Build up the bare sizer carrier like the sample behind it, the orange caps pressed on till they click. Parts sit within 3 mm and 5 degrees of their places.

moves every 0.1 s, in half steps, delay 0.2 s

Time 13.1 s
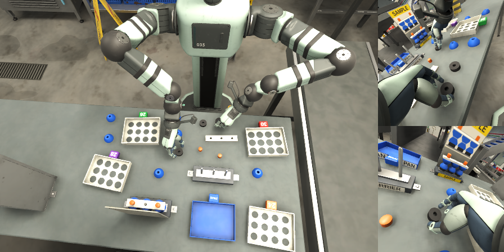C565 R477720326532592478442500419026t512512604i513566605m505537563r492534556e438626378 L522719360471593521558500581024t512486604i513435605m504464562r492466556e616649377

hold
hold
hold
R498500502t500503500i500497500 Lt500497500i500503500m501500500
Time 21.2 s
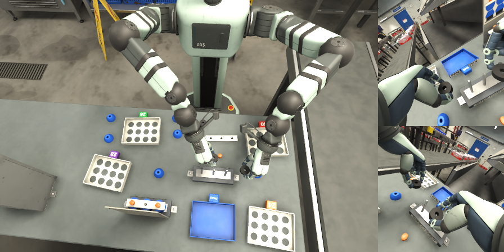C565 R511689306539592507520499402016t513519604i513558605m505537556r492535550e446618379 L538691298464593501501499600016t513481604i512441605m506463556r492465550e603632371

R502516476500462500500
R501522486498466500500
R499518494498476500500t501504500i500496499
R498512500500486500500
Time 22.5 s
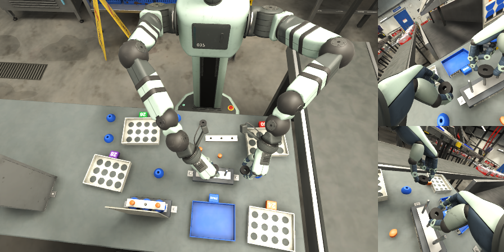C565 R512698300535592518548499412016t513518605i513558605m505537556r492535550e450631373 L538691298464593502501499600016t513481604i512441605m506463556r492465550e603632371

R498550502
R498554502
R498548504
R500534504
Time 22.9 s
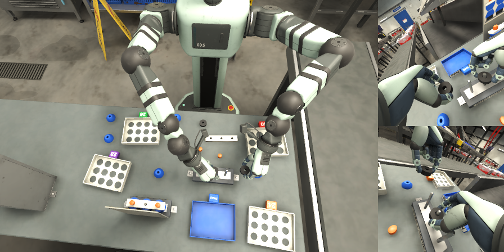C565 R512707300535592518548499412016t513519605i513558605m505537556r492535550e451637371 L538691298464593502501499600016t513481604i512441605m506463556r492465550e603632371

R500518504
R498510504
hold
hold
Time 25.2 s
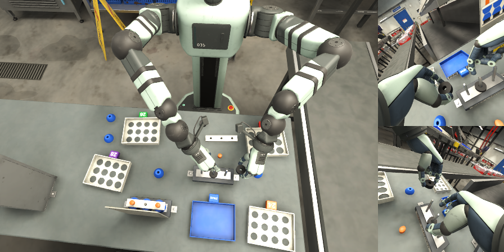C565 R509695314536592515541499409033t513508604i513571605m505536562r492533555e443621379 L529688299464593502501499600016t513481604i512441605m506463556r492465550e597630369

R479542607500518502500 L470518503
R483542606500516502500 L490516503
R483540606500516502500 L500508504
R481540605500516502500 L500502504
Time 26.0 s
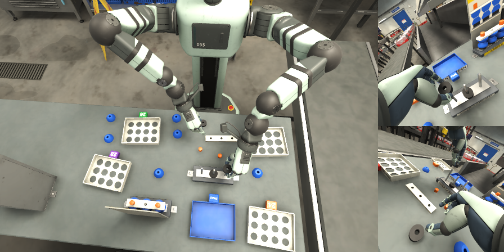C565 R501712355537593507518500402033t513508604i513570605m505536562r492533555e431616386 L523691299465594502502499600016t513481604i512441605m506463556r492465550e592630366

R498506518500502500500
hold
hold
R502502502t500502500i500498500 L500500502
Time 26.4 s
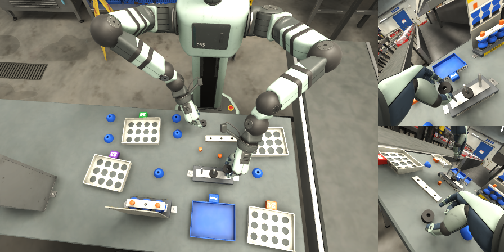C565 R500713358537593506516500401033t513508604i513570605m505536562r492533555e432616386 L523692299465594502502499600016t513481604i512441605m506463556r492465550e592630366

R509514507t500501500i500499500 L502508504
R515526511500500502500t500505500i500495500 L504518504
R517532508t500501500i500499500 L502526502
R515530505i500499500 L502530502
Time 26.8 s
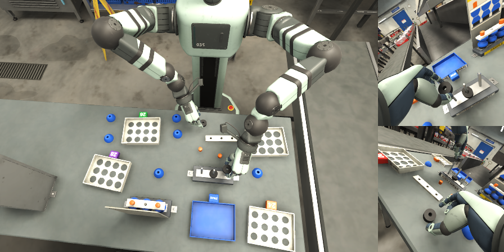C565 R502717359536593506516500401029t513510605i513567605m505536562r492533555e434618383 L523694299465594502502499600016t513481604i512441605m506463556r492465550e592631366

R506520503t500505500i500495500 L498540502
R502508504t500501500i500499500 L498550504
Rt500503500i500498500 L498556504
R500502502500500500500t500501500i500501500 L500556502
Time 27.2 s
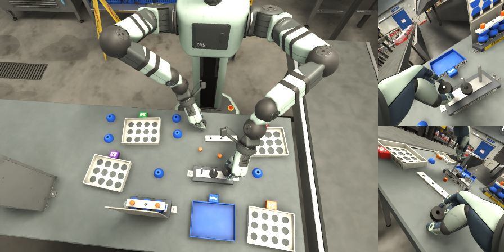C565 R504720360536593506516500401027t513511605i513565605m505536562r492533555e437622380 L523702299465594502502498600016t513481604i512441605m506463556r492465550e592635365

Ri500501500 L502544502
Rt500501500 L500530502
L500514502
Rt499502500 L500506502
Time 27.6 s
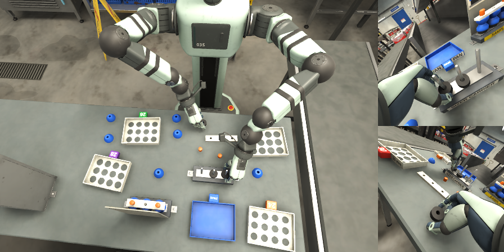C565 R504720360536593506516501401027t513511605i513566605m505536562r492533555e437622380 L523712299465594502502498600016t513481604i512441605m506463556r492465550e592640364

hold
Rt499503500
hold
hold
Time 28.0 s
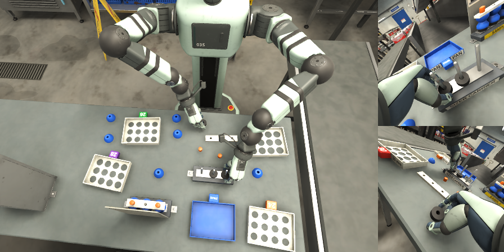C565 R504720360536593506516501401027t513512604i513566605m505536562r492533555e437622380 L523713299465594502502499600016t513481604i512441605m506463556r492465550e591641364

R500500500t500504500i500497500 L500500502t500498500i500502500
R500498496t500507500i500493500 Lt499500500i500501500
Rt500510500i500490500 Lt500501500i500499500
Rt499512500i500489500 L500500502
Ri500491500 Lt500501500i500498500
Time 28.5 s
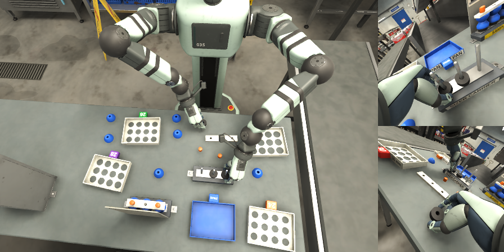C565 R504720359536593506516500401017t513518605i513559605m505536562r492533555e437622380 L523713299465594502502499600018t512482604i512440605m506463556r492465550e591641364

Rt500503499i501497499 Lt500501500
R500490500t500507498i501493498m500500498r500500498 L500490502t500505500i500495500
R500474500t501509497i502491497m500500497 L498472502t500509500i500491500m500500503r500501503
R499456486500502500500t501505499i501495499r500500497 L498440502t500511500i500489500m500500504r500501504
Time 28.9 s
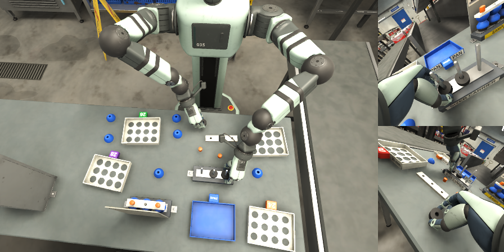C565 R504719359536593506516500401016t513519605i513558606m505536561r492534554e437621381 L524712299465594502502498600022t512485604i512437605m506463556r492465550e592641364

R496442460500506500500t500503499i500496499m500500497 L498410504t500509500i500490500m500500505
R495440434500512500500i500496499m500500497r500500498 L513410505498494500500r500500502
R495446414500516500500r500501498 L539438508498486502500r500500502
R496454406498516500500 L566482511498478504500
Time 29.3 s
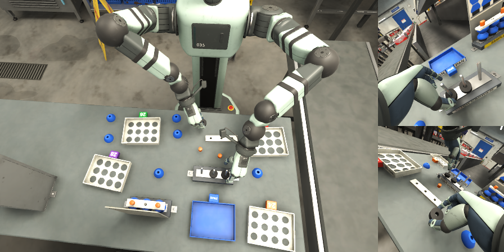C565 R503708348536593504510501401017t513518604i513558605m506536557r492534552e437612386 L525696300464593500499500600038t512495604i512426605m506464561r492466554e593632366

R496456404498516500500 L586526511499472506500m500500501
R496456404500516500500 L594550514499468506500
R494456404500516500500 L596558516499466506500
R492456406498516500500 L590554517497468506500
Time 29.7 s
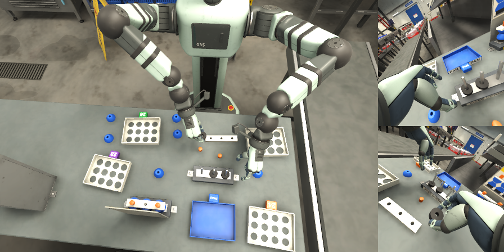C565 R502698327536593500498501400017t512518604i513558605m506536557r492534551e441610386 L543701302461592491478500598039t512496604i512425605m506464562r492466556e604633372

R492456406498516500500 L582550516496472504500
R493466412498516500500 L564538514498478504500
R494486424498516500500 L537522508500486502500
R493502448500514500500 L515508505500494500500
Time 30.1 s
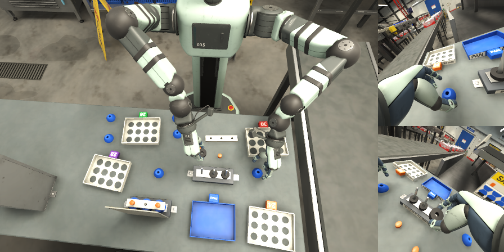C565 R501691310536593496488500401017t512518604i513558605m506536557r492534550e448611384 L558710304460590483461500592039t512496604i512425605m506464562r492466556e615639377

R494510477500508500500
R496508496
hold
hold
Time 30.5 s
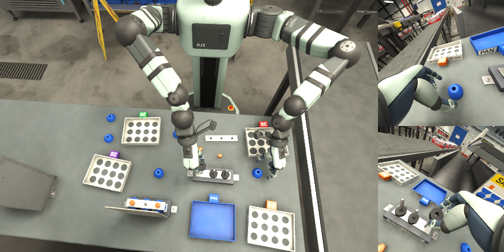C565 R500693302535593494482500402017t512518604i513558605m506536557r492534550e451614381 L560712304460590482459500591039t512496604i512425605m506464562r492466556e615640378

hold
hold
R500504502 L496504500t500496500i500504500
R502514500 L492514499i501504500
R502522500 L486522497t500491500i501508500m500500498r500500498
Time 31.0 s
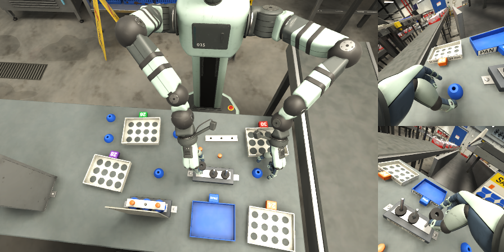C565 R500693302535593493482500402017t512518604i513558605m506536557r492534550e451614381 L560712304460590482459500591038t512495604i512426605m506464562r492466556e615640378

R500526500 L481528494t500498500i500502500m499500500r500499500
R498536502 L483526494r500500501
R496548502 L488520497i500498500m500500501r500500501
R498556504 L492510501
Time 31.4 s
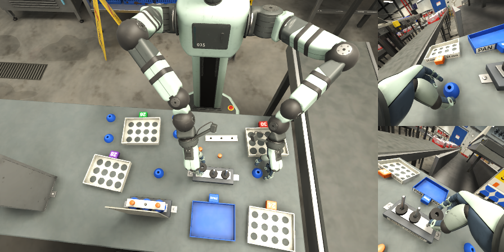C565 R501699302535593493482500402017t512518604i513558605m506536557r492534550e452618378 L557718302461590482459500591030t512490604i512431605m505464562r492466555e612642375

R500556504 L496504502
R498548502 L498500502
R498536502 L498500502
R498522504
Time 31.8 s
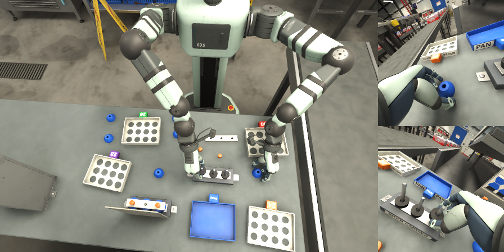C565 R501711302535593493482500402017t512518604i513559605m506536557r492534550e453624375 L556719302460590482459500591032t512491604i513430605m505464562r492466556e611643374

R498510502
hold
hold
Lt500501501
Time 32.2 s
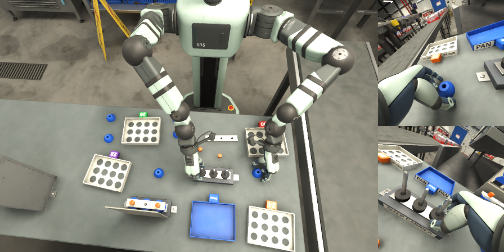C565 R501714302535593493482500402017t512518604i513559605m506536557r492534550e454627374 L556719302460590482459500591032t513491604i513430605m505464562r492466556e611643374

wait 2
R498500502t500502500i500498500 L498502502502500502500t500496500i500504500
Rt501500500i500500501 L496502502502502502500t500492499i500507500
Rt500499500i500501500 L496502502502502502500t500490499i500511500
R498500502 L498502502t500490500i500512500
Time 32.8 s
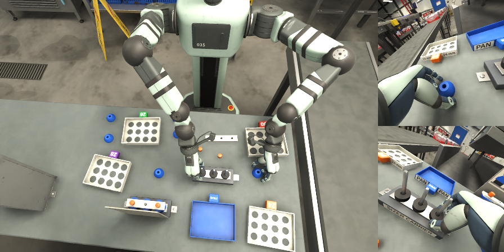C565 R501714302535593493482500402017t512518604i512559606m506536557r492534550e454627374 L556719302459590483459499591028t513488605i513432605m505464562r492466556e611643374

Rt500499500i500501499 Lt500490500i500512500
R498496502t500498500i500502500 L498500504t500499499i500503499
R498482502t500495500i500505500 L498488504t500494498i501507498m500500498r500500498
R498462502t500492500i500509500m500500503r500500502 L496470502500502500500t500490497i501511497m500500497
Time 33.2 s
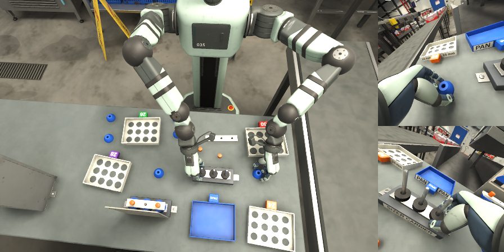C565 R501714302535593493482500402019t512517604i512561605m506536557r492534550e454627374 L556719302459590484460498591021t513484605i513436606m505464562r492466556e611643374

R498432504t500490500i500511500m500500504r500499504 L482444500500512500500t501493499i501506499r500500497
R497408506t500491500i500510500m500500504 L468428501500522500500t500496500i500502500m500500497
R483402510500502500500m500500503r500500503 L458430500500530500500m500500497r500500498
R466416518500504500500 L454442499500534498500r500500498
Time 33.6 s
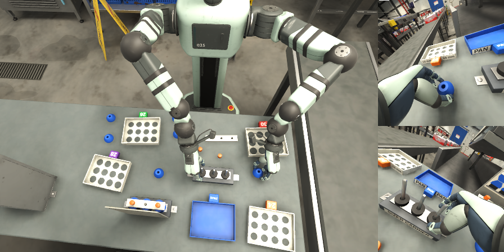C565 R501704302536593493482500402033t512508604i512571605m506536560r492534553e452618378 L554712302458590487465498594021t513484604i513437605m505464560r492466553e612638375

R437450529500508498500r500500501 L449446495500534500500t500494499i500506499m500500498
R411482537500510498500 L447448495500536500500
R398500543500512498500 L447450495500536500500r500499499
R398502545500512498500 L445454498500536500500
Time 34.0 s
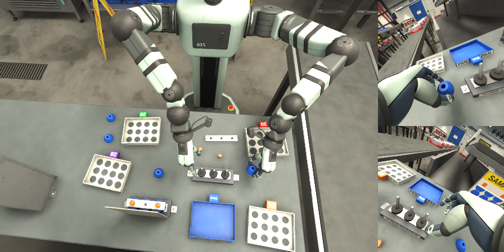C565 R491690306536593492477500403039t512504604i512575605m505536562r492534555e443609386 L544699301456590497488498599021t512484604i512437605m505463557r492466551e608633374

R400504546500512498500 L443462498500536500500
R400504544500510500500e424504544 L441472496500536500500t501496500i501504500e459498476
R400508544500510500500 L437482496500536500500t501496500i501504500r500500499e451500473
R419510536500510498500 L445490498500528500500t500501501i500499501m500500506r500501505e455502476
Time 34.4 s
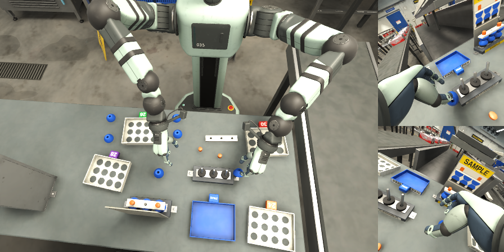C565 R470691315536592488469500405039t512504604i512575605m505536562r492534555e426608395 L533691300458590509516498599013t513479604i513442604m505463556r492465550e602630371

R458506520 L470494501500514500500t499499501i499501501e474504487
Lt500497501i500505501
Lt500495500i500505500r500500502
R504498502 L504498502t500494500i500506500
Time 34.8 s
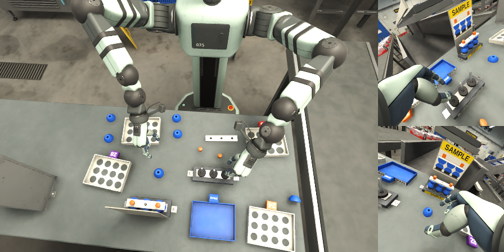C565 R456692321537592486464500407039t512504604i512575605m505536562r492534555e418609401 L523689300460590516532497595010t513477605i513444606m505464562r492466555e596630368

L500498502500500500500t500497499i500503499
Lt500494498i501507498m500500499r500500499
Lt499499500i500502500m500500501r499500500
Lt500499500i500501500r499500500
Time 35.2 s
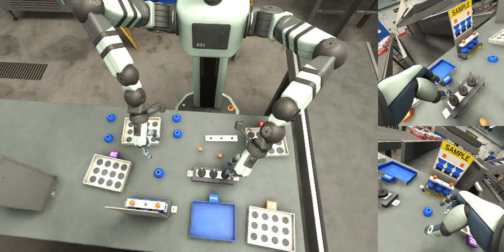C565 R457692320536592486464500407039t512504604i512575605m506536562r492534555e418609401 L524689300460590516531497595002t513472604i513450605m505464562r492466555e596630368

Lt500496499i500503499m500500499r500500499
Lt500501500i500499500m499500500r501500500
Lt501500500i500500501
Lt500497499i500503499m500500499r500500499
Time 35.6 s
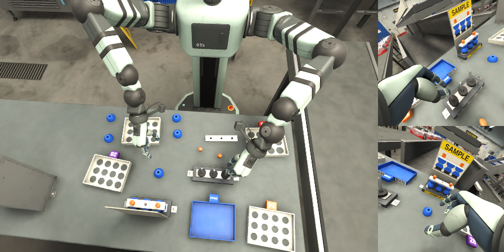C565 R457692320536592486464500407039t512504604i512575605m505536562r492534555e418609401 L524689300460590516531497595000t513468603i514454604m505463562r491466555e596630368

R500502500500502500500 L497500506i501505498
R497512488500506498500 L488500517500498500500t500505501i500495500
R493528473498512496500 L473500531500496500500t500521502i499478502m500500501r500500501
R487548451497520494500 L453504549498494500500t500528502i499471502
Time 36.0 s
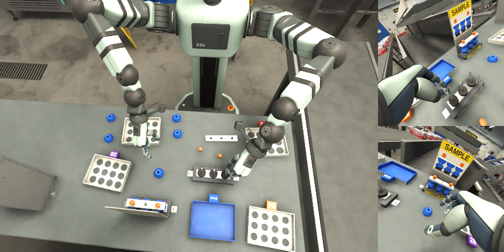C565 R457693320536592486463500407039t512504604i512575605m505536562r492534555e419610400 L523689301460590516531497595000t513467603i514456604m505463561r492466554e596630368

R484566443497526494500 L438510567498492500500t500522500
R487574455495528494500 L431518573498490500500r500500501
R493568473496524496500 L431524575498490500500
R497544490498514498500 L431530575500490500500
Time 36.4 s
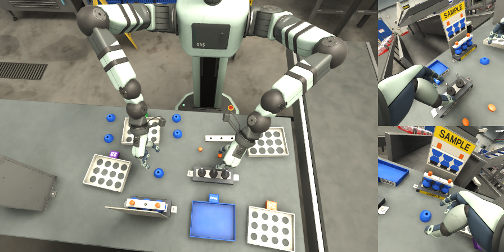C565 R454704309537590479450501414039t512504604i512575605m505536562r492534555e423619389 L513691311459590513526498596034t513493605i513428606m505463562r492466555e594628368

R500520500498506498500 L433536573500492500500t500501500
R500506504 L435542571498492500500
L437544571498490500500
L437546569498490500500
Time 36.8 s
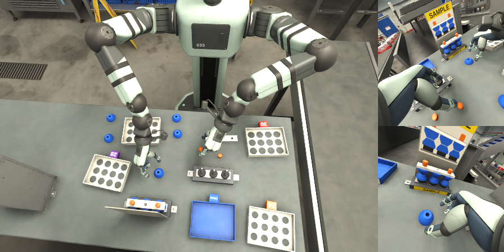C565 R453713307537589474442500419039t512504604i512575605m505536562r492534555e425623386 L497699328458590509519499598038t513496604i513426606m505463562r492466556e583628364

L438544567500492500500
L446538560500492500500
R502498502 L457530549498492500500
L475518531
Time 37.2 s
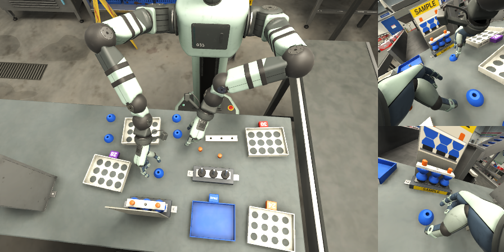C565 R453713307537589474442500419039t512504604i512575605m505536562r492534555e425623386 L483709342458590506512499599038t513496604i513426606m505463562r492466556e565631362

L489508515
hold
hold
hold
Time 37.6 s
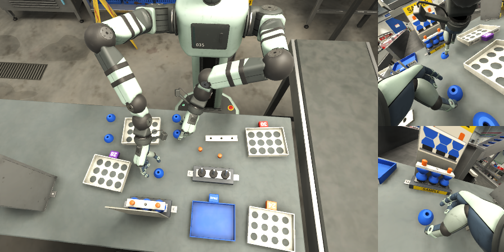C565 R453713307537589474442500419039t512504604i512575605m505536562r492534555e425623385 L479711346457590504510500599038t513496604i513426606m505463562r492466556e558632362

hold
R508506499502500500500t500503500i500498500 L498508502t500498500
R514516495t500501500i500499500 L494520503502500502500t500496500i500503499
R519528490502500500500t501506500i501495500r500500499 L490530503
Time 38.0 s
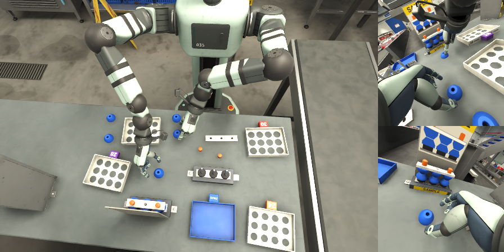C565 R454713307537589474442501419038t512504604i512574605m505536562r492534555e425624385 L479712346458590504510500599038t513496604i513426606m505463562r492466556e558632362

R519530490t500501500i500499500r499500500 L488530501i500503500
R515524492r500500501 L490526503t500495500i500504500r500500499
R508514497500500500500t500505500i500495500r500500499 L494516505t499500500i500501500r500501500
R504506500t500501500i500499500r501500500 L498508504t499500500r500500501
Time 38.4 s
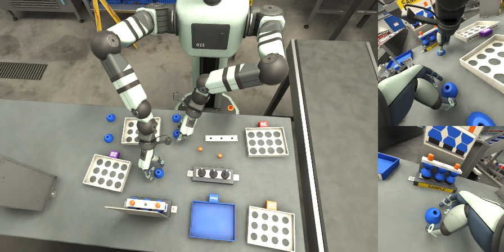C565 R457720304537590475442502419035t512507604i513572605m505536562r491534556e429628381 L477719346457590505510499599031t513491604i513431605m505463562r492466555e555637361

R504502504t500503500i500497500 L500502502500500500500t500501500r500500501
Rt500499500i500501500r500500501
R502500502
Li499500500
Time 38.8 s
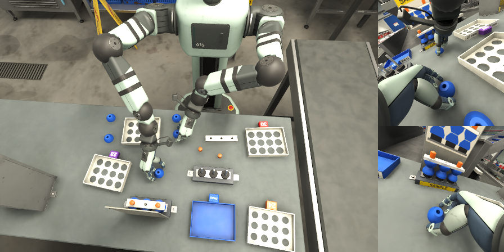C565 R457721304537590475442502419031t512509604i513569605m505536562r492534556e429629381 L476720346457590505510499599032t513491604i513430605m505463562r492466556e554638361

Li499499500
hold
L502500502
hold
R504500502
Ri499501500
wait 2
Rt500504500i500497500 L502502502t500496500i500504500
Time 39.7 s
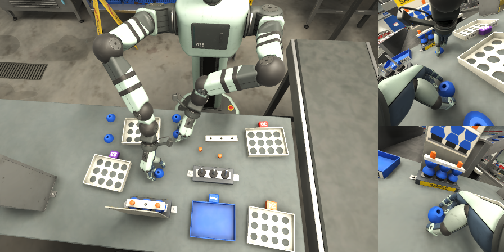C565 R458721304537590475442501419032t512509604i512570605m505536562r492534556e430629380 L476720346457590505510499599032t513491604i513430605m505463562r492466556e554638361

R502502502498502502500t500507500i500493500 L500502502498498500500t500493500i500507500
Rt500510500i500490500 Lt500490500i500511500
Rt500511500i500488500 Lt500488500i500512500
Rt500511500i501488500 Lt499492500i500509500
Rt500501499i501496499r500500499 Lt499497499i500503499r500500499
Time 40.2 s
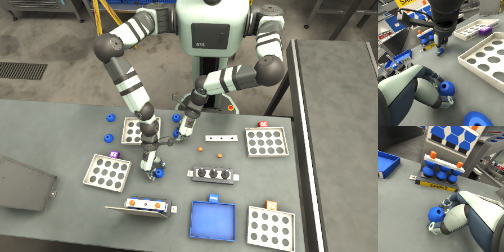C565 R458721304536590474441500419023t513514605i512563606m506536562r492534556e430629380 L476720346457590504509500600024t513487605i513437605m505463562r492466556e554638361

R500496502t500506499i502492498m500500499r500500498 L502496502t499493498i501507498m500500498r500500498
R502488502t500511498i502489497m500500497r500500497 L502490502t500489498i502510498m500500497r500500497
R502482502t500510498i501491498 L500484502
R502482502t500506499i500496499m500500497r500500498 L500482504t501492499i501508499m500500497r500500498
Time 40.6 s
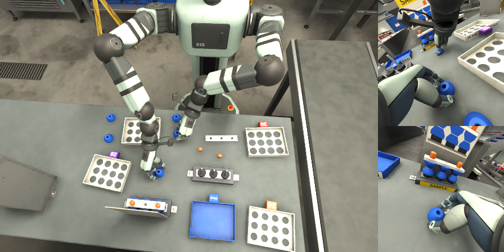C565 R458720304536590475441501419022t513514605i513561605m506536561r492534554e430628380 L476719346457590504509500600023t513486604i513438605m505463561r492466555e554637361

Rt501504499i500497499m500500497r500500498 L502488504r500500498
R502492502r500500498 L502494502m500500497r500500498
Rr500501498 Lr500500498
Rm500501499
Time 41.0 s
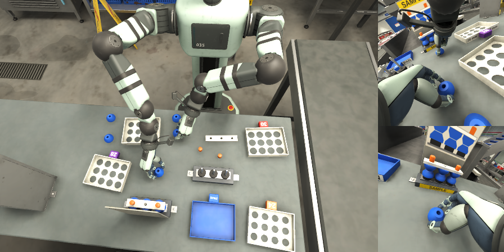C565 R458718304536590474441500419022t513514604i513562605m506536557r492534552e430627381 L476717346457590504509500600022t513486604i513438605m505463558r492466552e554636361

Lm500500498r500500498
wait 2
Lt501492499m500499499r500499499
L504498502
L506500501
